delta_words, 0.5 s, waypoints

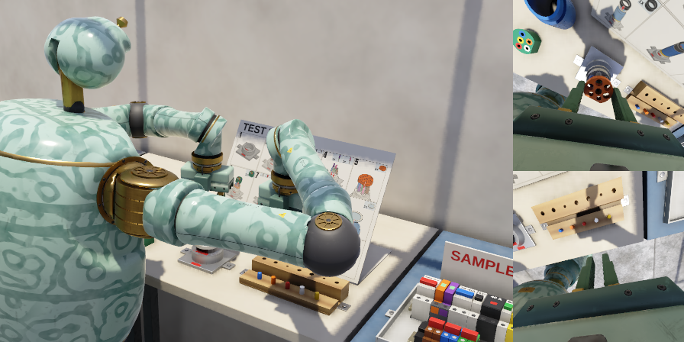R 70 595 1113, 0 100 0, 82 0 -57, 15. L -100 636 1321, -1 100 0, 97 1 -25, 48. Base. Camera 748, 1 37 93, 100 -2 0

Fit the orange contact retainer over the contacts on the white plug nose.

R right 0 L left 1 down 13 near 1 tipaway 1 cw 1 close 9 B500500500
